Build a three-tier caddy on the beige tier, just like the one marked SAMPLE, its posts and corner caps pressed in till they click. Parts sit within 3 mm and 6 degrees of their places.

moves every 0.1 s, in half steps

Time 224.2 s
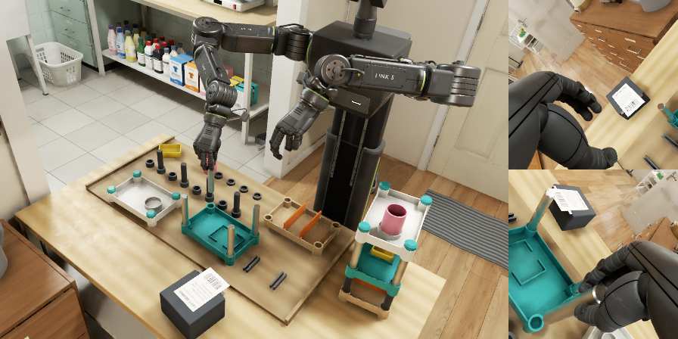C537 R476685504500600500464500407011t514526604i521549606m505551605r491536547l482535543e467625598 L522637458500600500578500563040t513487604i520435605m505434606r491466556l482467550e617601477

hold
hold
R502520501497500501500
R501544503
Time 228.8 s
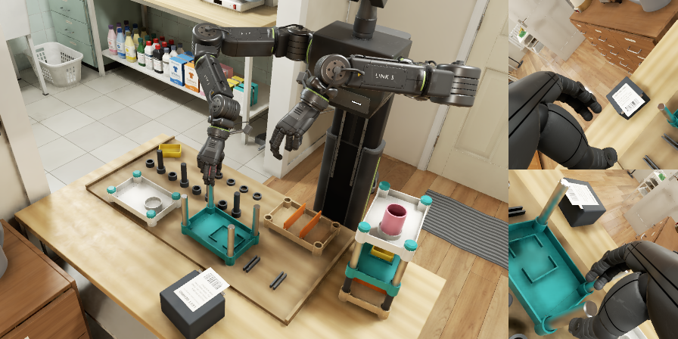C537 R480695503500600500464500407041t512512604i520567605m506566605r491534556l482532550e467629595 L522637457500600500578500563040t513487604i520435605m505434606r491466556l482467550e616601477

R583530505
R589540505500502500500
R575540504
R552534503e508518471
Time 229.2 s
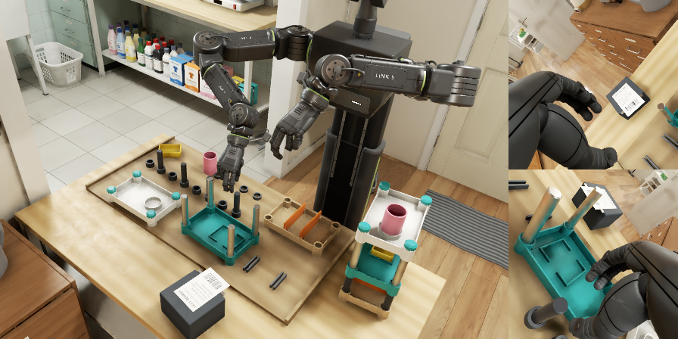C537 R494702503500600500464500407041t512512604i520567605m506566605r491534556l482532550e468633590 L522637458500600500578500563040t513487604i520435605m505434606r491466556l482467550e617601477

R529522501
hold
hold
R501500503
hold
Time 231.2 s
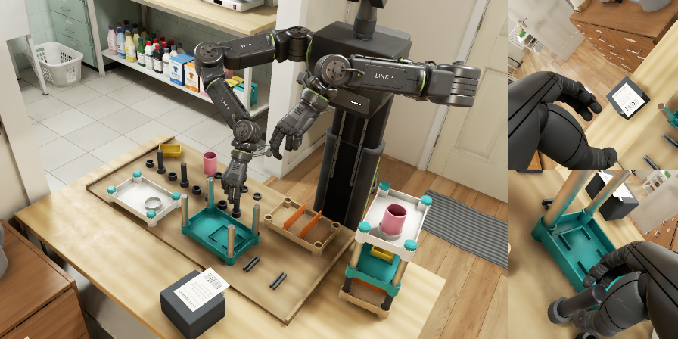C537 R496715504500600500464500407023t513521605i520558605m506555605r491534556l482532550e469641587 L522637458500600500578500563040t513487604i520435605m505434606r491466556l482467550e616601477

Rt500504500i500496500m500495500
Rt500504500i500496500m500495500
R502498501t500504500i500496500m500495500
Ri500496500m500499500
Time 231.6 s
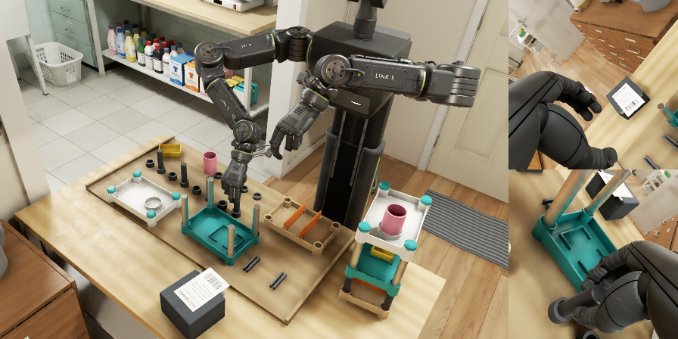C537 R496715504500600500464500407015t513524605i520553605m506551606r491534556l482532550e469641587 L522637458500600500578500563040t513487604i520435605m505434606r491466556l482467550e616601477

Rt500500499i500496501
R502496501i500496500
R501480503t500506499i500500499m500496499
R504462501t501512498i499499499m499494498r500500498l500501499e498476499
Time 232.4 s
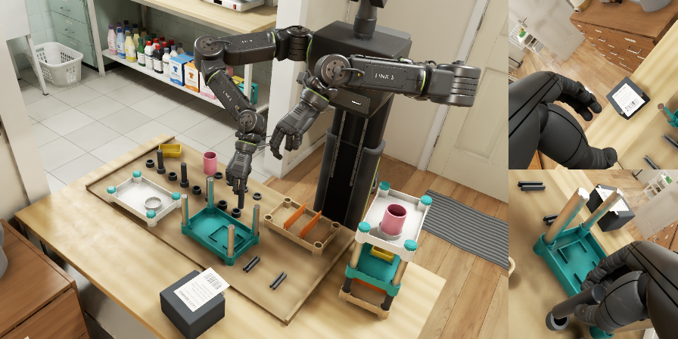C537 R500705503500600500467500406012t513526605i520552605m505550606r492533553l483533547e469636586 L522637458500600500578500563040t513487604i520435605m505434606r491466556l482467550e617601477

R597458480500482500500r500500498l500500498
R609462478500478500500e526486437
R615468478500476500500t499509497r500500498l500500498e533486429
R618470476500476500500t499510497i499495498m500494497r500500498e536484426
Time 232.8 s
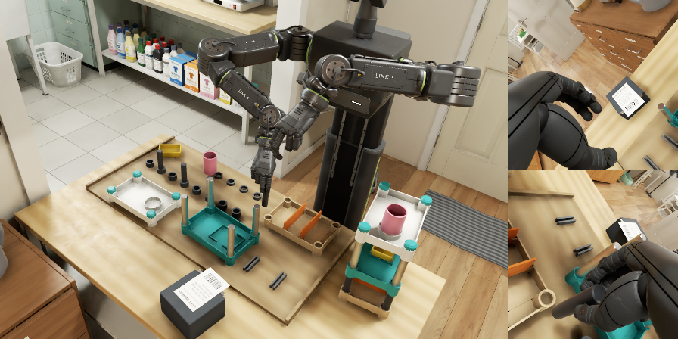C537 R519699498499600500480500402012t513526605i520552605m505550606r492533550l482533545e473633576 L522637457500600500578500563040t513487604i520435605m505434606r491466556l482467550e616601477

R618474476500478500500m500493497r500500498l500501498e542490426
R618476476500478500500t500512497i499494498r500501498e546490427
R620478477501476498500e552492427
R620480477499476497500t500512496l500501499
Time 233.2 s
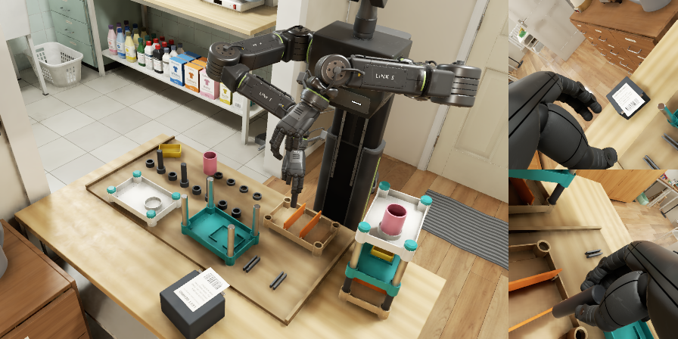C537 R540695494500600500494500400012t513526605i520551605m505550606r492534548l482534543e481631562 L522637457500600500578500563040t513487604i520435605m505434606r491466556l482467550e616601477

R620482477498476499500t500508498i500497499m500495498r500501499
R617486478498476499500
R615490478500476500500t500509497i499496498m500494497r500501499e572500436
R606496479500478500500t500511496r500501499e567502445
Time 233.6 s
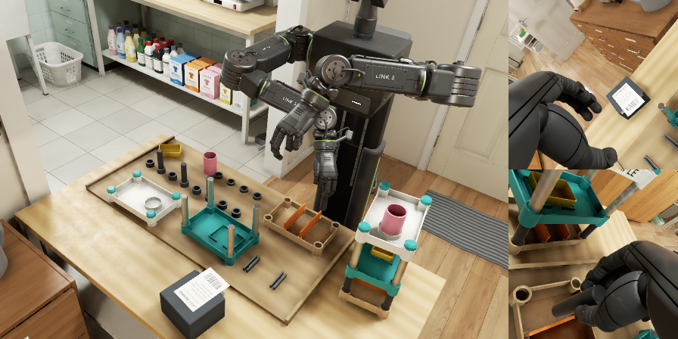C537 R561693489499600500509500400012t513526605i520551605m505550605r492535547l482535543e493631550 L522637457500600500578500563040t513487604i520435605m505434606r491466556l482467550e616601477

R585502485498484499500t500512496i499495499m500493497e555506457
R560508491499488497500e539512473
R530508498
Rt500508498i499496499m500495498
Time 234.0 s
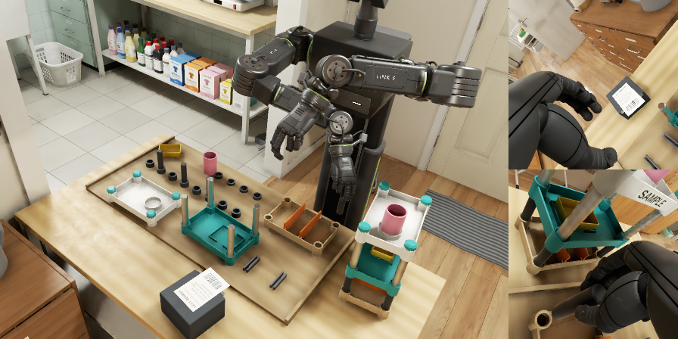C537 R571694487500600500515500401012t513526604i520552605m505550605r492536547l482535543e501632544 L523637457500600500578500563040t513487604i520435605m505434606r491466556l482467550e616601477

R501500503
hold
hold
R499514504499500502500
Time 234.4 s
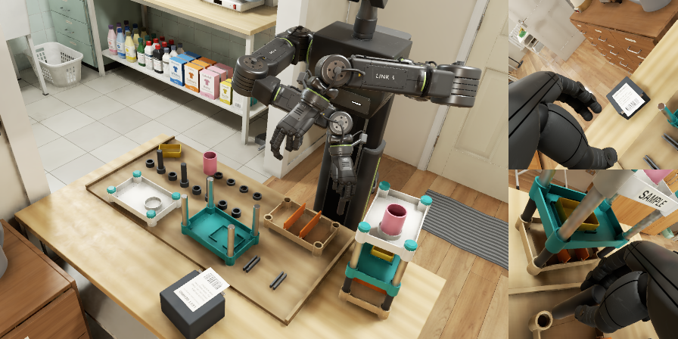C537 R571694487500600500515500401012t513526604i520552605m506550605r492536547l482535543e501632544 L523637457500600500578500563040t513487604i520435605m505434606r491466556l482467550e616601477

R497530503501500503500
R496546505
R499552504
R499546504
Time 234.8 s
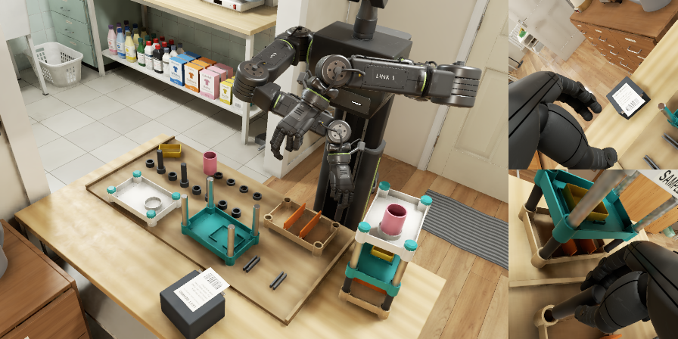C537 R571702487499600501515501401012t513526604i520552605m506550605r492536547l482535543e502637544 L523637457500600500578500563040t513487604i520435605m505434606r491466556l482467550e616601477

R501534504
R499520504
R501514503
R499512502
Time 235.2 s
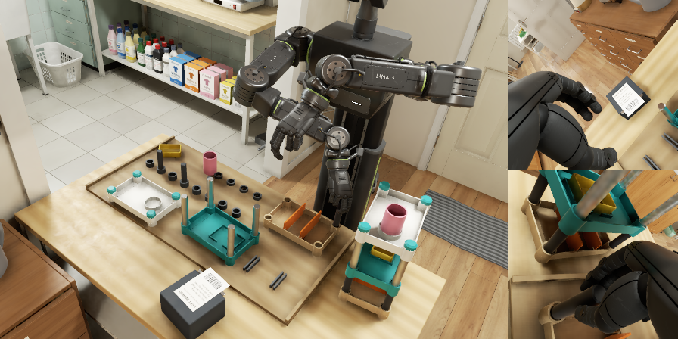C537 R571706487499600501515501401012t513526604i520552605m506550605r492536547l482535543e503640544 L523637457500600500578500563040t513487604i520435605m505434606r491466556l482467550e616601477

R501514503
R499514502e503502499
R501514504
R499510504
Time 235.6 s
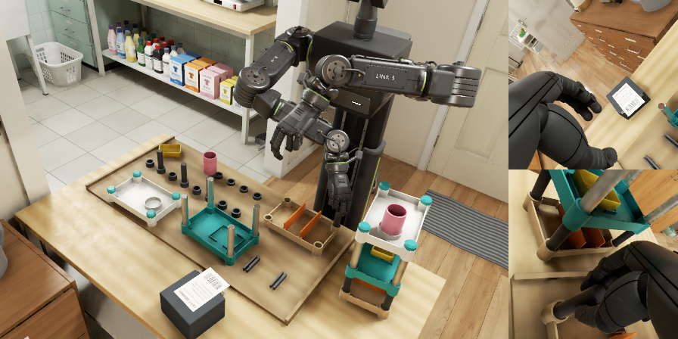C537 R571709487499600501515501401012t513526604i520552605m506550605r492536547l482535543e503641544 L523637457500600500578500563040t513487604i520435605m505434606r491466556l482467550e616601477

hold
hold
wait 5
R499508504t500504499i500498499m500497499
R501518504t500499500i500499500m500499500
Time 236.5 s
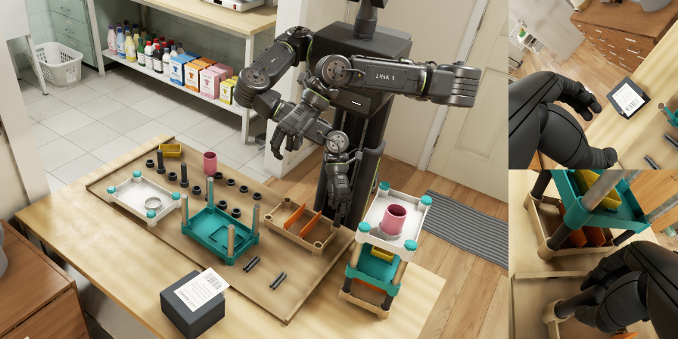C537 R571710487499600500515501401012t513525604i520551605m506550605r492536547l482535543e503642544 L523637457500600500578500563040t513487604i520435605m505434606r491466556l482467550e616601477

R501532503499500497500i500501500m500501500
R503544499t500499500i500502500m500502500
R503546497t500498500i500503500m500503500
R504542495t500497500i500503500m500504500
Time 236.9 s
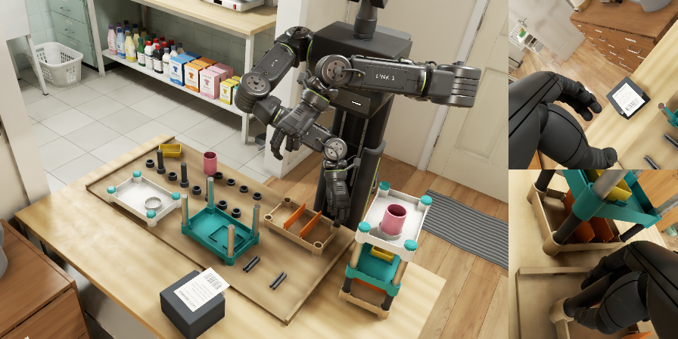C537 R571716487500600500515500401017t512523605i520554605m506552605r492536547l482535543e504647544 L522637457500600500578500563040t513487604i520435605m505434606r491466556l482467550e616601477

R503536497t500492500i500508500m500510500r500500502l500500502
R500532500t500488500i500513500m500515500r500499503l500499502
R499528502t500489500i500512500m500513500r500498506l501498505e506532506
R499526502t500493500r500499505l500499503e502538511
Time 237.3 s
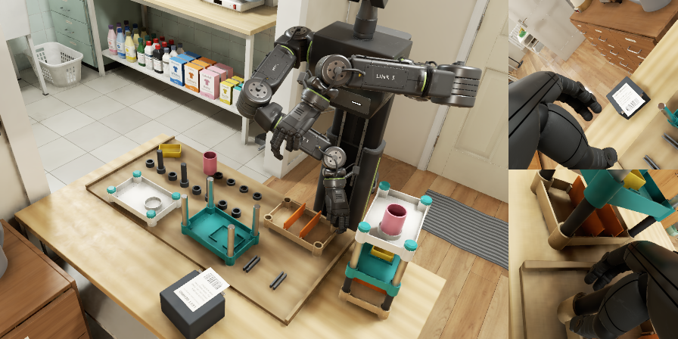C537 R571722486500600500515500401040t512513605i520566605m506566606r492534550l482533545e506652544 L523637457500600500578500563040t513487604i520435605m505434606r491466556l482467550e617601477

R501526504r500500503
R499530504r500500502l500500501
Rl501499502
Rr500500502l501500503
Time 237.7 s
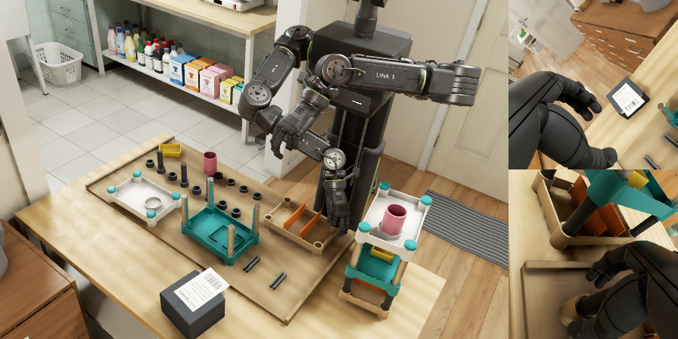C537 R572723486500600500516500401046t512509605i520568605m506568606r492534554l482533548e506654545 L523637458500600500578500563040t513487604i520435605m505434606r491466556l482467550e616601477

R498528506500502500500l500500501
Rt501501500l500500501
hold
R498524506i500498500m500498500
R498508506t500505499m500497499
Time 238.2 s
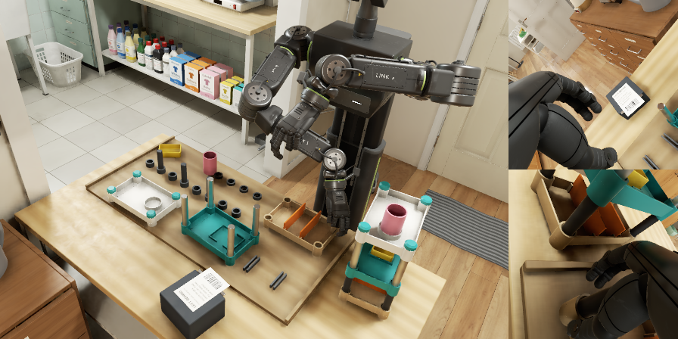C537 R572723486500600500515500401045t513510605i520568605m506568606r492534555l482532550e506655545 L523637458500600500578500563040t513487604i520435605m505434606r491466556l482467550e616601477

R498484506t500509499i500496500m500495499r500500498l500501498
R498448506t500512499i500495500m500495499l501500498
R498414506t500498500i500500501m500501500r500500501l500500501e480446495
R498398506i500502500
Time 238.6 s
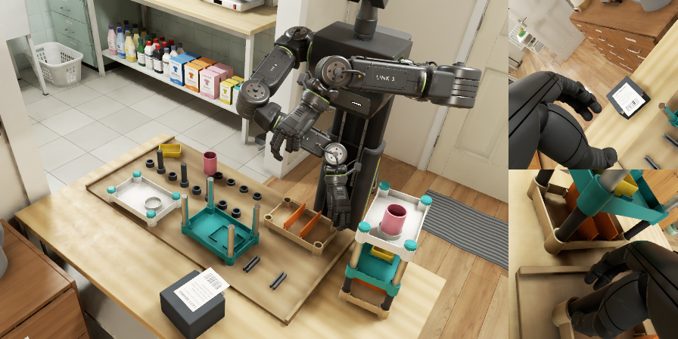C537 R571716486500600500515500401033t513518604i520564605m506563605r492534554l482533549e504651545 L522637457500600500578500563040t513487604i520435605m505434606r491466556l482467550e616601477

R501402504m500503501l500500501
R501418504
R498432506
R497442508
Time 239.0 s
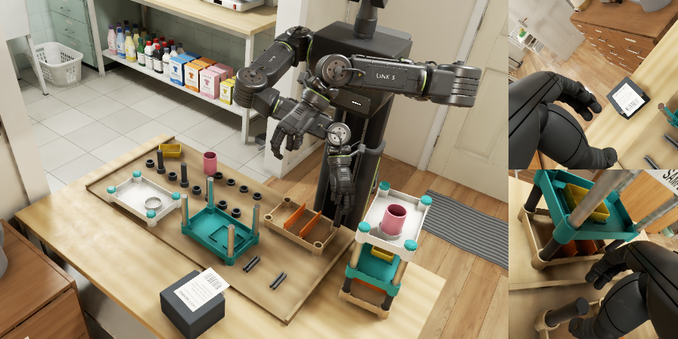C537 R571701486500600500515500401041t513512604i520566605m506566605r492534556l482533550e502641545 L523637457500600500578500563040t513487604i520435605m505434606r491466556l482467550e616601477

R496450507
R497466508
hold
R501496504
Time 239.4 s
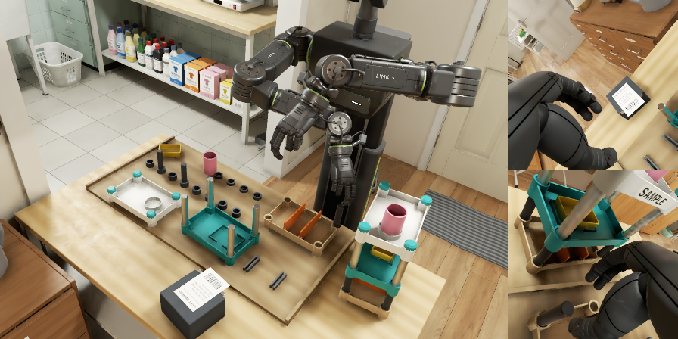C537 R571694487500600500515500401042t513512604i520566605m506566605r492534556l482533550e500638545 L523637457500600500578500563040t513487604i520435605m505434606r491466556l482467550e616601477

hold
hold
Rt504502501i500503500
Rt525515499i501517499m500509501r500499503l500500501
Rt541534488i502534492m499530500r498507529l500500512
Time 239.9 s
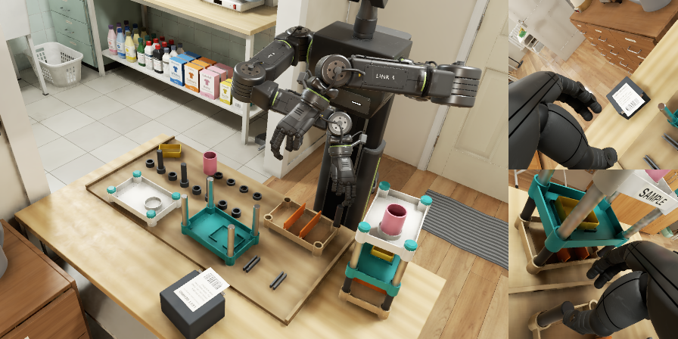C537 R571694487500600500515500401042t528519605i520577605m506572606r492533558l482532551e501638545 L523637457500600500578500563040t513487604i520435605m505434606r491466556l482467550e616601477

Rt540550473i502544481m499548491r494543545l494518534
Rt516556463i501535479m498549481r492580526l485554531
Rt490547467m499532481r494575501l484565510
Rt486527481i500508492m499514488r499547481l487550489
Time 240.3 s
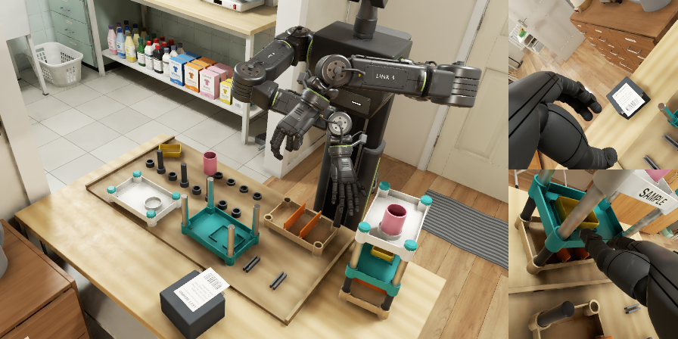C537 R571694487500600500515500401028t553582566i522618584m504626589r484610592l468588583e501638545 L523637457500600500578500563040t513487604i520435605m505434606r491466556l482467550e616601477

Rt495508493i499500500m500503496
Rt498495504i495482515m499482513r501498501l498505496
Rt496482510i492454525m499439516r502464516l501487508
Rt486471511i493432519m501416488r505426502l510450509
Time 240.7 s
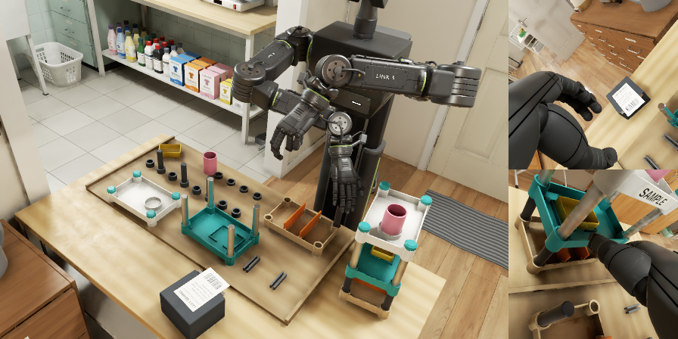C537 R571694487500600500515500401000t546575571i515590604m503586606r486596598l466591581e501638545 L523637457500600500578500563040t513487604i520435605m505434606r491466556l482467550e616601477

Rt476463503i497444507m502433462r506426470l516436484
Rt476468496m503470461r504455456l513452467
Rt483480496r502487468l509482469
Rt492491496i500497499m500499494l503498486
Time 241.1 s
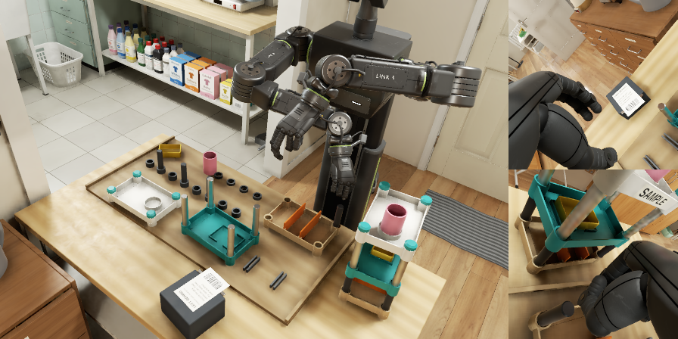C537 R571694487500600500515500401000t522539571i514543605m505537564r491534557l481532553e501638545 L523637457500600500578500563040t513487604i520435605m505434606r491466556l482467550e616601477

Rt495498497i500498500m500500498l501500495
R499504502t498499498e503498499
R499516502t499499499i500499500e503502499
R499526502t499499498
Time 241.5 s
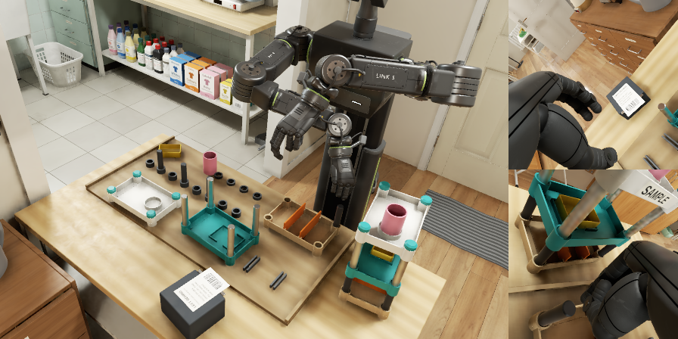C537 R571696487500600500515500401000t519538569i514541605m505537563r492534556l481533550e501638545 L523637457500600500578500563040t513487604i520435605m505434606r491466556l482467550e617601477

R499532502
R499530502
R501526504
R501522504
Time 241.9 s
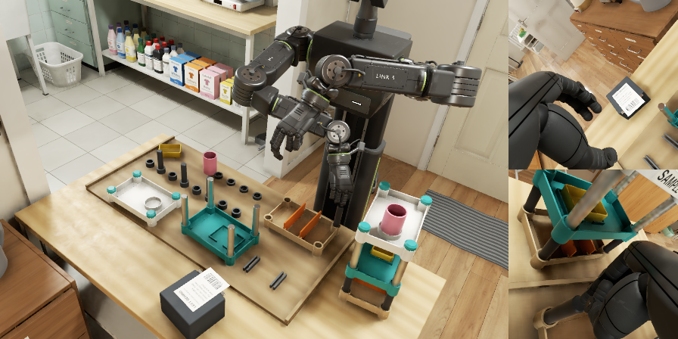C537 R571702487500600500515500401000t518537567i514540605m505537563r492534556l481533550e501641545 L523637457500600500578500563040t513487604i520435605m505434606r491466556l482467550e617601477

R501518504
R499518502
R499522504
R499526504
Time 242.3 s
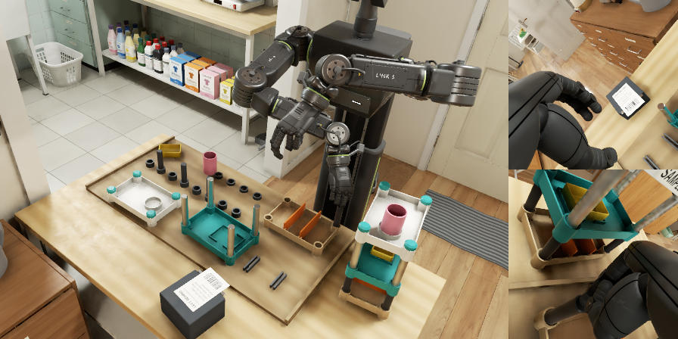C537 R571702487500600499515499401000t518537567i515538604m505537563r492534556l481533550e501642545 L523637458500600500578500563040t513487604i520435605m505434606r491466556l482467550e616601477

R499530504
R498532506
R500532506i500503501
hold
Ri499504501
hold
Rt500501500i499505502
R499524508
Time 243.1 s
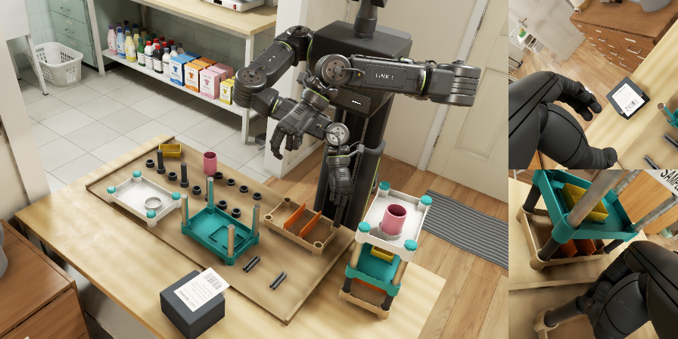C537 R571703486501600498515498401000t518536568i515536603m505537563r492534556l481533550e501643545 L522637458500600500578500563040t513487604i520435605m505434606r491466556l482467550e616601477

R499512508i499506502
R499496508i499506502
R500478506i499507502
R499458504i499507502e496470499
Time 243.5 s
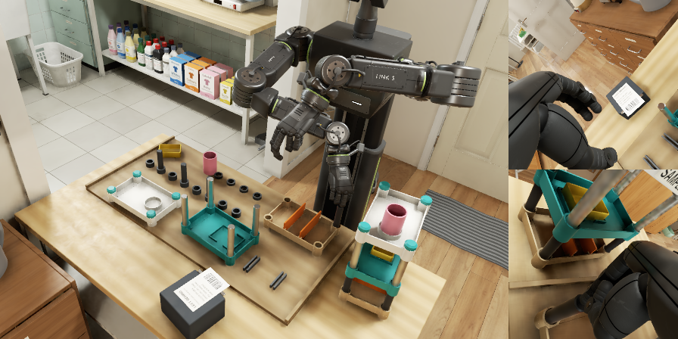C537 R571702487500600500515500401000t518537568i514540605m505537563r492534556l481533550e501642545 L522637457500600500578500563040t513487604i520435605m505434606r491466556l482467550e616601477

R501444504i500502501e497456497
R501450504i500499500e499464497
R501470504e501482498
hold
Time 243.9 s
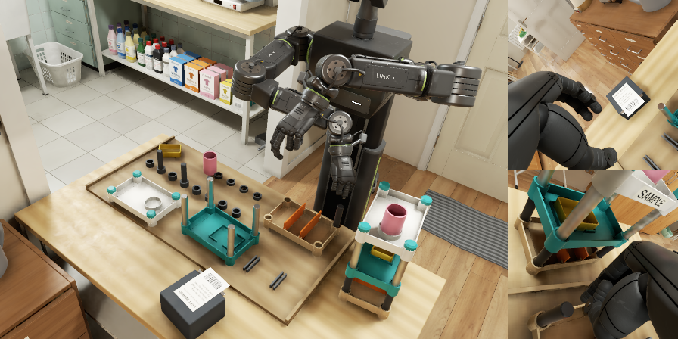C537 R571693487500600500515500401000t518537568i514541605m505537563r492534556l481533550e501636545 L523637458500600500578500563040t513487604i520435605m505434606r491466556l482467550e617601477

R499498502
hold
hold
Rt500500502i500503501
Rt499498515i499514503m499500509
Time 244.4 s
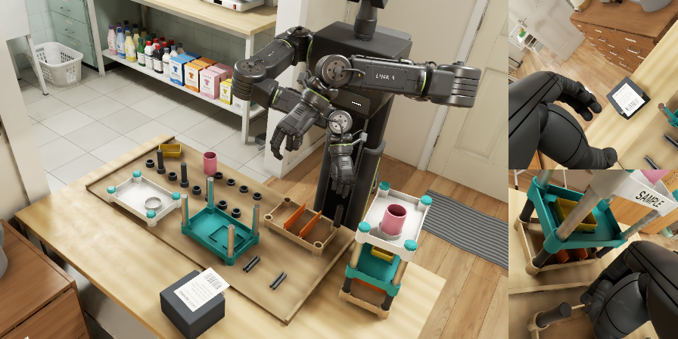C537 R571693487500600500515500401000t518537568i514541605m505537563r492534556l481533550e501636545 L523637457500600500578500563040t513487604i520435605m505434606r491466556l482467550e616601478

Rt497484532i501532503m499510527
Rt496464533i503539500m499535539
Rt496456520i504532498m501546532l501500500
Rt498467505i504522496m501537514
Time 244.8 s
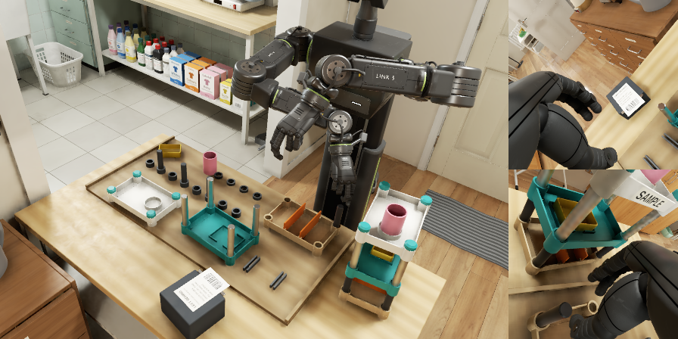C537 R571693487500600500515500401052t514506605i516576608m504566603r492534556l482533550e501636545 L523637457500600500578500563040t513487604i520435605m505434606r491466556l482467550e616601477

Rt499485499i503513497m501519502
Rt500495499i502509498m500511500
Rt500497499m500507500
hold
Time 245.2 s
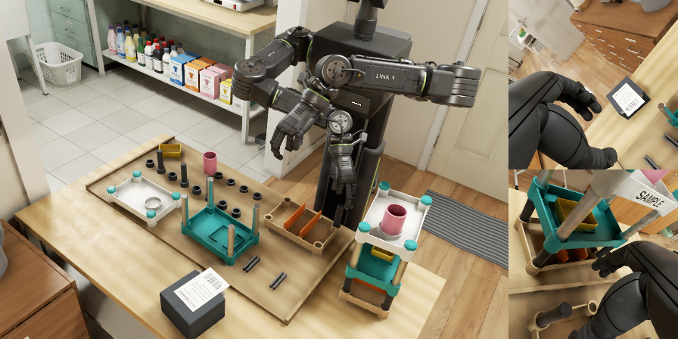C537 R571693487500600500515500401080t513491604i519587605m505588606r492534556l482533550e501636545 L523637457500600500578500563040t513487604i520435605m505434606r491466556l482467550e616601477

hold
R485488508500502500500t500505501i501499500m500499499
R463480515500504500500t500512502i501493501m500493500
R430476527500510500500t500516501i500489500m500488500
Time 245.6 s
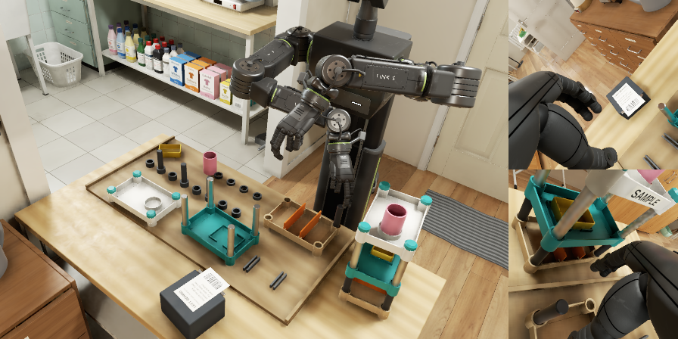C537 R568692488500600500514500401078t513494604i520583606m505587605r492534556l482533550e498635546 L523637457500600500578500563040t513487604i520435605m505434606r491466556l482467550e616601477

R403480537500514500500t500514500i500493499m500487500
R384484543500518500500t500511500i500496498m500488500e421484572
R377490545500520500500t500505500i500494499m500489500e423484579
R375496546502520501500t500504500i500496500m500495500
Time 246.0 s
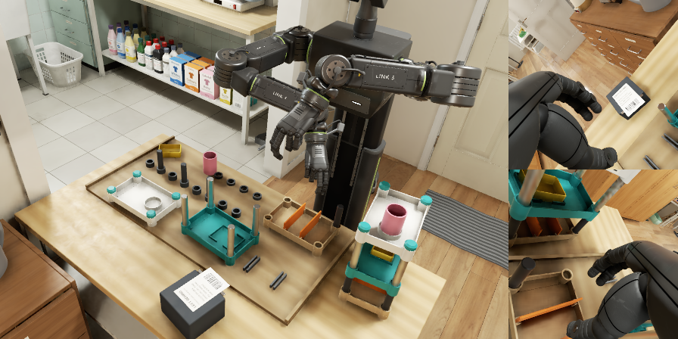C537 R550689494500600499504499400050t513510605i520574605m505571605r492534556l482533550e485632558 L522637457500600500578500563040t513487604i520435605m505434606r491466556l482467550e617601477

R375500546502520501500i500495500m500496500
R375502546501518503500t499500500i500499500m501500500
R375504546499520502500t500504500i500498500m500497500r500500499l500500499e447496600
R375508546499520502500t500501500i500498500m500499500l500501500e453496602
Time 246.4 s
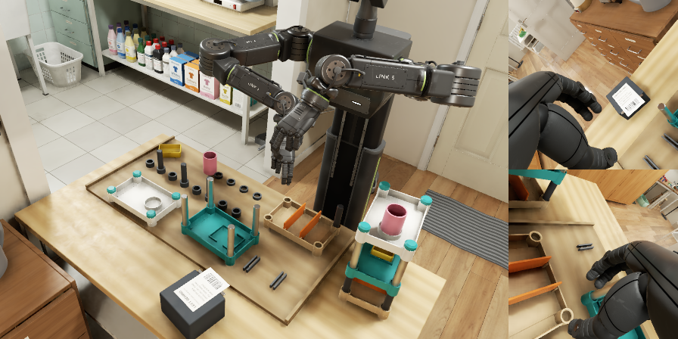C537 R527689502500600500492500400045t512511604i520570605m505568605r492534556l482533550e473632576 L522637457500600500578500563040t513487604i520435605m505434606r491466556l482467550e617601477

R377508545500520500500t500502500m500498500l500501500e460498600
R377510545502520501500t500499500i500498500m500499500l500500501e469502599
R377512545502520501500m500499500e476502597
R377514545500518500500m500501500e483502594
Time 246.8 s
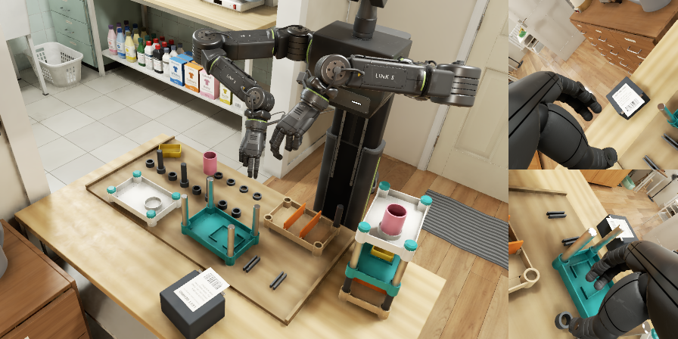C537 R505691510500600500480500402042t513512604i520567605m505566605r492534555l482533550e467632594 L522637458500600500578500563040t513487604i520435605m505434606r491466556l482467550e617601477

R378518543499518502500m500501500
R380524544499518502500
R385528541501520503500
R404532535502516501500
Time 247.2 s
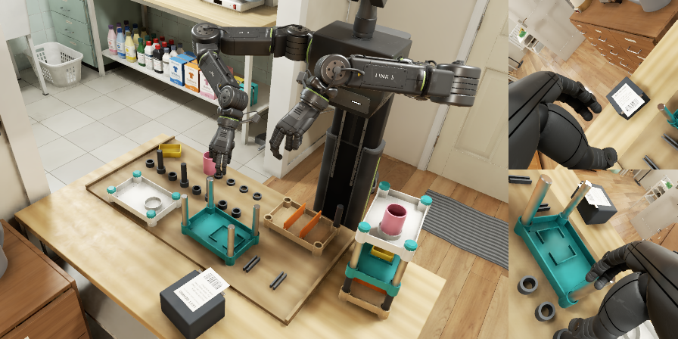C537 R483695517500600500469500405042t512512604i520567605m505567605r492534555l482533551e465633609 L522637458500600500578500563040t513487604i520435605m505434606r491466556l482467550e617601477

R428536526500512500500
R459540516
R483540507
R499528504
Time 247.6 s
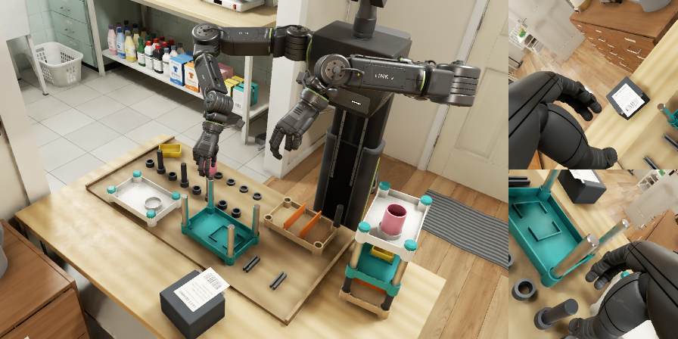C537 R473702521500600500464500407042t512512604i520567605m505567605r492534555l482533551e466636614 L522637458500600500578500563040t513487604i520435605m505434606r491466556l482467550e616601477

hold
R504502501
hold
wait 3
R504498499
